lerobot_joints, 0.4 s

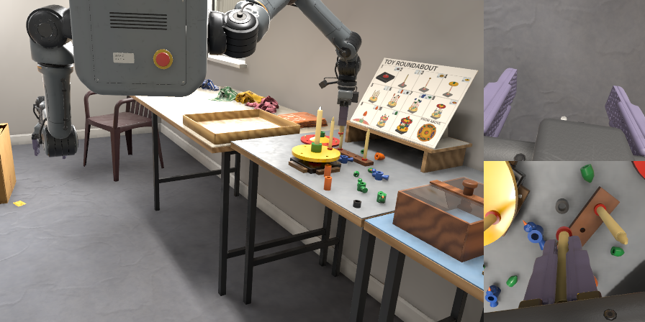R joints 124 27 126 90 37 29 -102, 350 -663 940, 1 0 -100, 94 -35 1, 11. L joints 7 4 23 93 4 -87 -28, 479 454 754, 21 11 -97, 1 -99 -11, 94. Torso joints 410. Base. Camera -1173 -177 1300, 94 -7 -32, -6 -100 4
{"right_j1.pos": 123.8, "right_j2.pos": 27.3, "right_j3.pos": 125.6, "right_j4.pos": 90.5, "right_j5.pos": 37.2, "right_j6.pos": 28.8, "right_j7.pos": -101.6, "right_grip.pos": 12, "left_j1.pos": 6.6, "left_j2.pos": 3.7, "left_j3.pos": 23.5, "left_j4.pos": 93.2, "left_j5.pos": 4.3, "left_j6.pos": -86.9, "left_j7.pos": -27.9, "left_grip.pos": 100, "t1.pos": 409.7, "forward.pos": 0.0, "left.pos": 0.0, "turn_left.pos": 0.0}

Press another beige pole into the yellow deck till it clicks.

{"right_j1.pos": 130.1, "right_j2.pos": 14.1, "right_j3.pos": 123.3, "right_j4.pos": 111.6, "right_j5.pos": 36.8, "right_j6.pos": 22.1, "right_j7.pos": -104.0, "right_grip.pos": 0, "left_j1.pos": 6.6, "left_j2.pos": 3.7, "left_j3.pos": 23.5, "left_j4.pos": 93.4, "left_j5.pos": 4.3, "left_j6.pos": -87.0, "left_j7.pos": -28.0, "left_grip.pos": 100, "t1.pos": 408.5, "forward.pos": -0.1, "left.pos": 0.1, "turn_left.pos": 0.0}
